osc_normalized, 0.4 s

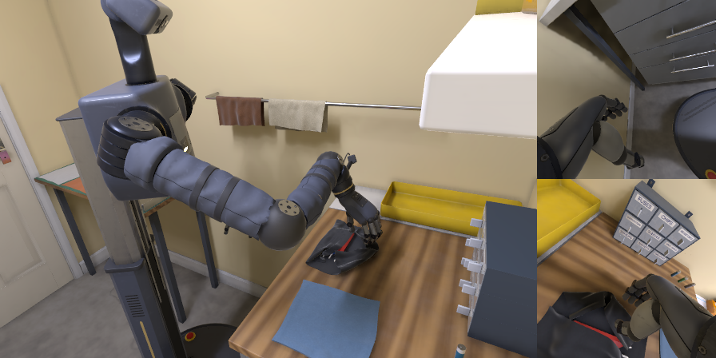R 586 -99 217, -2 13 -99, 75 -65 -10, 38, tips 14 21 124, 21 73 125, 4 73 125, -13 74 122, -27 75 109. L 201 260 2, -26 0 -97, -97 0 26, 85, tips 15 3 125, 21 -97 125, 4 -96 125, -13 -97 122, -27 -95 107. Base. Camera 325 -831 768, 2 90 -44, 100 -6 -8

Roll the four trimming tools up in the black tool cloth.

[0.007, 0.064, -0.001, -0.001, 0.001, 0.024, 0.21, 0.000, 0.000, 0.000, 0.000, 0.000, 0.000, 0.000, 0.000, 0.000, 0.000, 0.000, 0.000, 0.000, 0.000, 0.000, 0.027, -0.015, -0.002, 0.001, 0.000, -0.023, -0.75, 0.000, 0.000, 0.000, 0.000, 0.000, 0.000, 0.000, 0.000, 0.000, 0.000, 0.000, 0.000, 0.000, 0.000, 0.000, 0.000, 0.000, -0.049]
